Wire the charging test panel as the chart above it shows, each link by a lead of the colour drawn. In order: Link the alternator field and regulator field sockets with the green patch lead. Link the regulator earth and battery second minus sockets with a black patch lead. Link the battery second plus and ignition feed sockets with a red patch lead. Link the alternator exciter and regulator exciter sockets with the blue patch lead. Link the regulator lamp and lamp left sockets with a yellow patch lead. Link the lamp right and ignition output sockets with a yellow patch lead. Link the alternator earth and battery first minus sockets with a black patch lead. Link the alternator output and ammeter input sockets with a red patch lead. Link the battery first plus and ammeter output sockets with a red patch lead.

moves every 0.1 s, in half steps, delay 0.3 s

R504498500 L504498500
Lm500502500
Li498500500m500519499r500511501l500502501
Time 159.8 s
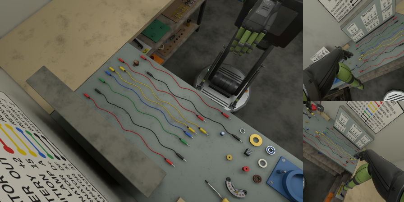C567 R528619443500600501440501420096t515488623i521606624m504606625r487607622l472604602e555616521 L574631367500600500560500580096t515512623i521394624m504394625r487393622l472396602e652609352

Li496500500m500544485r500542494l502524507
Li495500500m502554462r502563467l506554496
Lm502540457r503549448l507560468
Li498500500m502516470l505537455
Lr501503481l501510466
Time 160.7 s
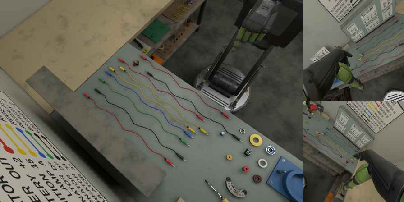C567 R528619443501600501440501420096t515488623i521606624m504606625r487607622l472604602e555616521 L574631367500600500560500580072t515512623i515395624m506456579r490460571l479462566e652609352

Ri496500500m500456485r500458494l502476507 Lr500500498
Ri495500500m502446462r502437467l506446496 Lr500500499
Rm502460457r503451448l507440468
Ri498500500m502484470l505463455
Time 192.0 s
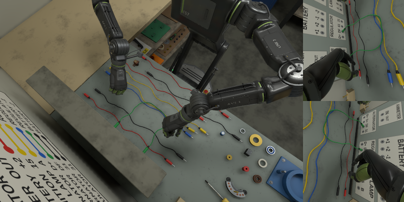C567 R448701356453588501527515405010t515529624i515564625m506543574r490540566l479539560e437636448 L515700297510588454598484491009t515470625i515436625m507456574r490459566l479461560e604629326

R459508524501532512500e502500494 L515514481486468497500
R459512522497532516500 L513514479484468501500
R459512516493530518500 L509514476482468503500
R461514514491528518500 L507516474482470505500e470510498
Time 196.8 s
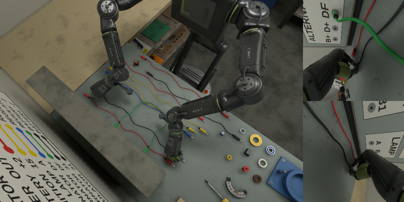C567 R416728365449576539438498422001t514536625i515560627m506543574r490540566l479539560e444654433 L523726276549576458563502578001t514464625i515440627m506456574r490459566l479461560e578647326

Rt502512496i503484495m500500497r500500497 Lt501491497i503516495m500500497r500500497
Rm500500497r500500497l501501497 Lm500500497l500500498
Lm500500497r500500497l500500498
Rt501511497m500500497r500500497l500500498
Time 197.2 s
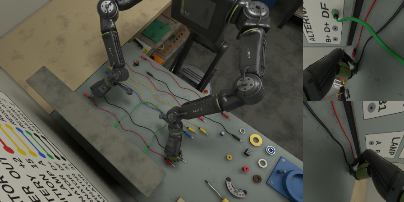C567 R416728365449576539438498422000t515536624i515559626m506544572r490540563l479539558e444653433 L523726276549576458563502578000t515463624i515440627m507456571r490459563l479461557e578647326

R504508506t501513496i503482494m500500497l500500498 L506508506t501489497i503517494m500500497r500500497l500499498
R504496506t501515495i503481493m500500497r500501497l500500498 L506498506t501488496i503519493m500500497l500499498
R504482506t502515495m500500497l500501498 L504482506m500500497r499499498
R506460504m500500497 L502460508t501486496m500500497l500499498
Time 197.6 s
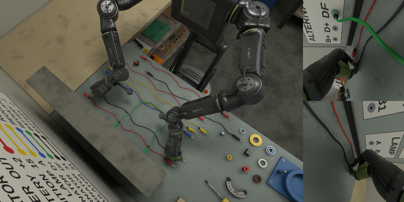C567 R416728365448576539438498422000t515536624i516559627m506544568r490540560l479540554e444653433 L523726276549576458563502578000t515463624i515440627m507456567r491460559l479460554e578647326

R512446505t501511497i502486496r500501499l500501499 L501446512t501490497i502513496m500499498
R510460505t501508498i502490497m500501499l500501499 L503460510t501493498i501509497r500498499
R504486504m500501500r499502500l500501500 Lt501492498i501508498m500500501r500499500l500500501
Rm500500501
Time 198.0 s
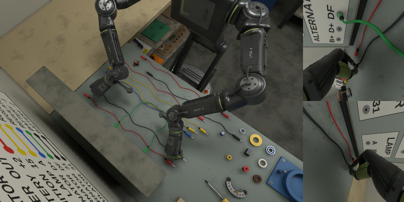C567 R417723366449577540438499422000t514536625i516558627m506544564r490541557l479541552e443651434 L523721277550576459563501578000t514464625i516442626m507456564r490459557l478459551e579645326

Rt501510497m500500502 Lm500501502r500500501
hold
hold
R496518502t502510497r500499501l501499501
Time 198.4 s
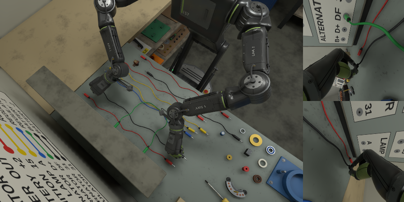C567 R417720366449577540438499422001t514535625i516557627m506544564r490543557l478542552e443649435 L523718278550577459563501578001t514465625i516442627m507455564r490458557l478459552e581642326

R490540501e509522490
R494540502e511518485
R498526502500500500500e506516492
R502514502 Le494496502
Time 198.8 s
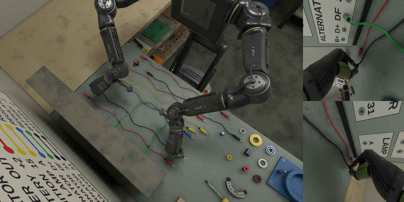C567 R417723366450577540438500422001t515535625i516558627m506545565r490542558l479541553e443650435 L523718278550576459563501578001t514465625i516442627m507456565r490458558l478459552e581642326

Rt501507498i501493498
Rt500503499i500498499
Rt500499500i500501500
Rt500497500i500503500
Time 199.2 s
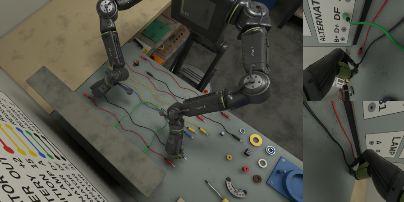C567 R416728366449576540437499422001t515535625i516558627m506545565r490542558l479541553e444653433 L523718278550577459563501578001t514465625i516442627m507456565r490458558l478459552e581642326

Rt500495500i500505500
Rt500493499i499510499m500499503r500499503l500499502
Rt500495500m500499504r500499505l500499504
Rt500499500i499508499m500500503
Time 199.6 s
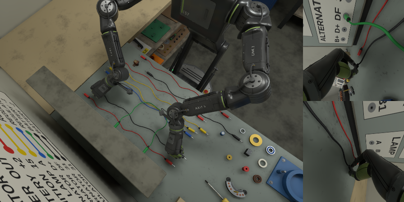C567 R416728366449576540438499422004t515532625i516559626m506545566r490542558l479541553e444653433 L523718278550577459563501578001t514465625i516442627m507456565r490458558l478459552e580641326

R500498502t501501500m500500502r500500504l500500503
R500488504t502505499i501496499m500500505r500500503l501500503
R500474504t502510498i501490499m500499502r500500501l501500501
R500468502t502514496i502485497m500500498r500500497l501500498
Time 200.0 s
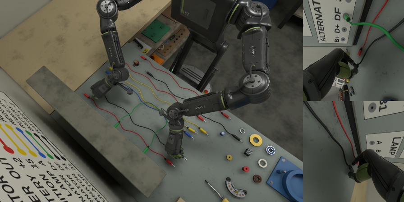C567 R416728366450577540438500422013t514528625i515568625m506544569r490541563l478540557e444653433 L523718278550577459563501578001t514465625i516442627m507456565r490458558l478459552e580641326

R502470502t501511497m500500497r500500497
Rt499492502i499505502m500500502r500500502l500500502
R500492502m500499504r500500502l500500502
Rr500500502
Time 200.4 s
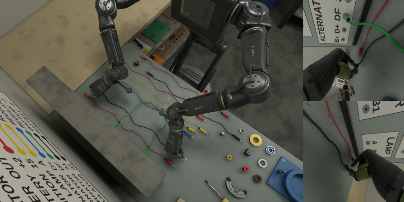C567 R416724366449577540438500422000t516540622i517556623m506544570r490540563l479540557e443651434 L523718278550576459563501578001t514465625i516442627m507456565r490458558l478459552e580641326

Rm500500502r500500501l500500501
hold
R502498504
hold
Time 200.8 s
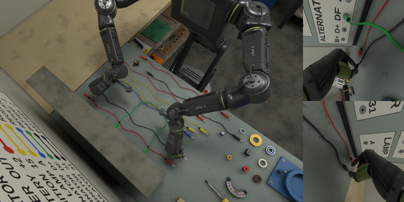C567 R416722366450577540438500422009t515530624i515564626m507543574r490540566l479539559e443650434 L523718278550576459563501578001t514465625i516442627m507456565r490458558l478459552e580641326

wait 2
R504510502500494500500
R506522502500490500500
R504526504 Lt502491497r500500501l501501501
R502522502500498500500
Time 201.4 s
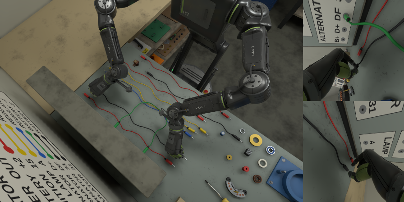C567 R416722366450577540438500422009t515529624i515564626m507543574r490540566l479539560e443650434 L523718278550576459563501578001t514465625i516442627m507456565r490458558l478459552e580641326

R502518500
R502512502
Ri500501500
hold
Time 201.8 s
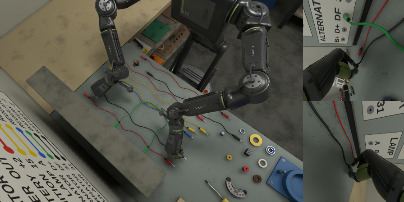C567 R416728366448577538441500419009t515529624i515564626m507543574r490540566l479539560e443653435 L523718278550576459563501578001t515464625i516442627m507456565r490458558l479459553e580641326

Rt502500500i500501500
hold
Rt502505500i500496500
hold
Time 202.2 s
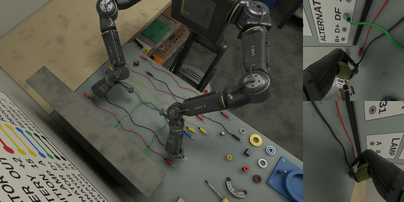C567 R417728366447576538441499419009t514529624i515564625m507543574r490540566l479539560e443653434 L523718278550576459563501578001t515464625i516442627m507456565r490458559l479460553e580641326

Rt502506500i501495500
Rt501505500i501494500
Rt501505500i501493500
Rt501505500i501492500
R502508506t501502499i501494498
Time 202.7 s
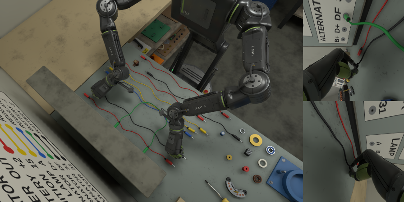C567 R417728366447576538441499419005t514533625i515562626m507543574r490540566l479539560e443653434 L523718278550577459563501578001t515464625i516442627m507456565r490458559l479460553e580641326

Rt501506498i501491497m500500499r500500499l500500499
Rt502511496i503487495m500500497r500500497l501500497
Lt500492498
Ri502486495m500500497r500500497l501501497
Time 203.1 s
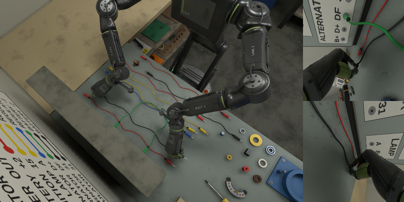C567 R417728366447576537441499419001t514535625i515560627m507543574r490540566l479539560e443653434 L523718278550577459563501578001t515464625i516442627m507456565r490458559l479460553e580641326

Rt501510497m500500497r500500497
Rm500500497l500500498
Rm500500497r500500497l500500498
hold
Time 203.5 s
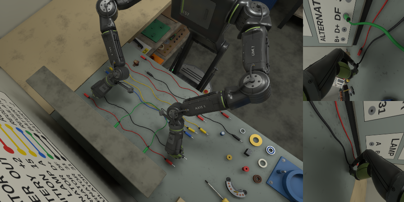C567 R416728365447576537441499419000t515537624i515560626m507543571r490540563l479540556e443653434 L523718278550577459563501578001t515465625i516442627m507456565r490458559l479460553e580641326

R502506506t501511497i503484495m500500497r500501497l500501498
R502496506t501513496i503482494m500500497l500501498
R504482508m500500497r500501498l500501498
R506458506t502514495m500501497r500501498e494474506
R510446505t501510497i502488496l500501499e496464502
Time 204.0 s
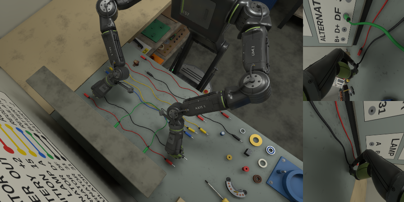C567 R416728366447576537441499419000t515537624i516559626m507544566r490541558l478541553e443653434 L523718278550577459563501578001t515464625i516442627m507456565r490458559l479460553e580641326

R510462503t501507498i501492497r500502499e498480502
Rm500500501r500501501l500500501e500496500
Rt501509497
Rt501508498i501492498m500500502l501499501
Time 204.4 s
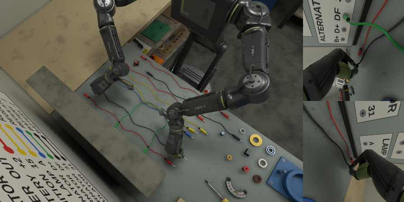C567 R418720366448576537441500419000t514536625i516558626m507545563r490542556l478542551e442648436 L523717278550576459563501578001t515464625i516442627m507456565r490458559l479460553e580641326

R500496502l501499501
Rr500499501
hold
R504488504 L502488506500502500500
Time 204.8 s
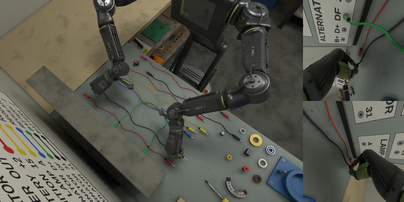C567 R418720366448577538441500419001t514536625i516559626m507544565r490543557l478541552e442648436 L523718278550576459563501578001t515464625i516442627m507456565r490458559l479460553e581642326

R513462511500496500500 L507464514500506500500
R521438519500492500500 L515440525500512500500
R529426528502486498500t501509497e484452535 L522428533502522498500e556454497
R534424534504482496500t502510497i502490497e484448541 L528428538506532496500t501490497i502510497e566448501
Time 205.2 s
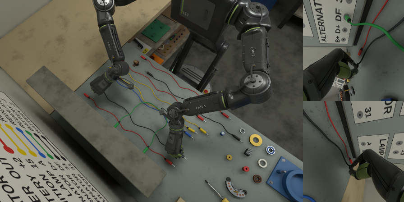C567 R418718367448577538442500419001t514536625i516558626m507545565r490542558l479541553e442647436 L523716279549577459564500577001t515464625i516442627m507456565r490458559l479460553e581641326

R536434536504480496500t501511496i502488496m500500499r499501499l500501499e486456545 L532438540508534494500t501489496i502511496m500500499r500500499l500499499
R538448540506480494500t501512496i502487495m500500498r499501498 L536452542513534491500t501488496i502513496r500499498
R540456544506482492500t501514496i502485495l500501499 L538460544515532491500t501487495i502514495m500499498l500499499e576486510
R542462548506482492500t502516495i503485495l500500499 L542466546515532491500t501486495i503516494e584506510
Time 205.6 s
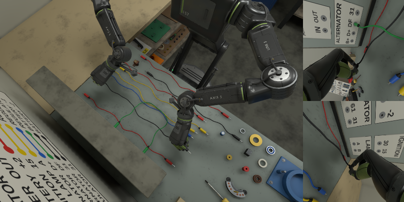C567 R425702372445577532452502413001t515536625i516558626m507545565r490542558l479541553e438637444 L528702285542577452577498563000t515464625i516442627m507456565r490458559l479459553e594631325

R543468552508482492500 L548470549516532491500t501485495r500500499l500500499e583506516
R545474556509482490500 L551474551518530493500
R547478559509482488500i502484494r500501499 L551480553518530495500t501485495
R547478557509482488500e498484546 L549480553516532495500
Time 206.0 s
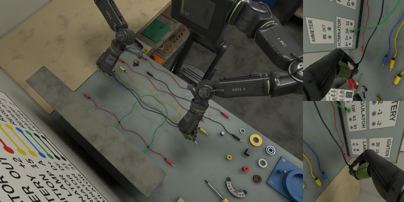C567 R434693382444578527465508406000t515536625i516558626m507545563r490543557l478542551e435631456 L536694295534580450590487541000t515464624i516442626m507455563r490457557l478458552e611628328

R547484555509482488500e498486546 L549482555516534497500
R547484553509480488500e500490546 L547484553516534499500
R545484550509480486500e502494546 L543484550512532503500
R542486544507480486500e502498546 L540484548510532505500
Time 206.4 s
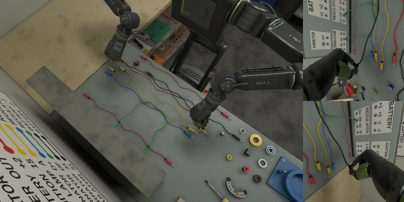C567 R444688394447581524480516403000t515536625i517558626m507545563r490543556l478542551e434627467 L546689307525585453597480516000t515464624i517442626m507455563r490457556l478458551e629630334

R536486534503480488500e502500542 L532484546508534508500
R531486526503480490500t502512496i501488495m500501499 L520482539503534510500
R521484513500480492500t502507497i500492497 L508480530499534512500
R514486501498480492500m500500501r500499501 L499478522497534514500
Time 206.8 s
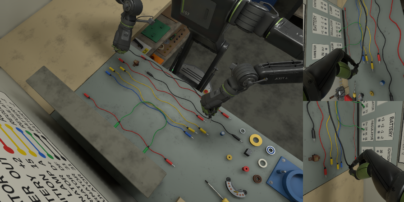C567 R454686404451585520497522402000t515536625i517558626m507545563r490543556l478542551e434626478 L554686318510589455598483489000t515464624i517442626m507455563r490457556l478458551e645637343

R509484490496480494500t501508498i501492498l501500501 L487476515495532516500t502488496i501512496
R503484478494480496500m500499502r500499502 L476474509493532516500t502492498i500508498
R496484468494480498500l501499501 L464472504493532514500m500500501l501500501
R490486457492478500500 L452470498491532514500i501509497r500500501
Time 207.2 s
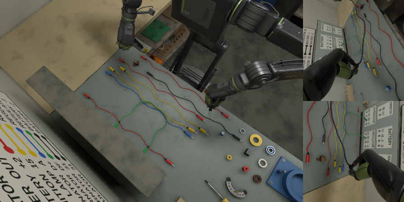C567 R459683405453588512514521403001t516536624i516558626m507545563r490543556l478542551e434626484 L554682324489588454593493464000t515464624i517442626m507455563r490457556l478458551e653644350

R485486445488476499500 L440468493491532514500m500501502
R479490433486476501500t501510497i502489497 L429466488491534512500
R474494425484476505500t501511496i502488496m500500499r500501499l500501499e498502468 L419464486491534510500t500491497l500501501
R474502417484474507500t501512496i502487496 L411466485494532508500r500501501e418446452
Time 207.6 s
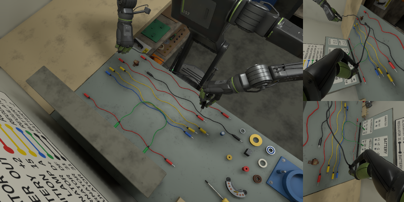C567 R457680396454589500530515406001t515536625i516559626m507544565r490542558l479541552e434627484 L545675324468582453582500443001t516464625i516442627m507455564r490457557l479458552e651642348

R475510413484474507500t501514495i502486495r500501498 L405468485496530506500t500492498e404450453
R477522413484474507500t501515495i503485495m500501499 L404472489498526504500e402462459
R481536413484474509500i503484494l500500499 L404480497500516502500t500490497i502511497e404472467
R484548417485474509500 L408488503t500488496i502512496m500500499r499499499l500499499e409476475
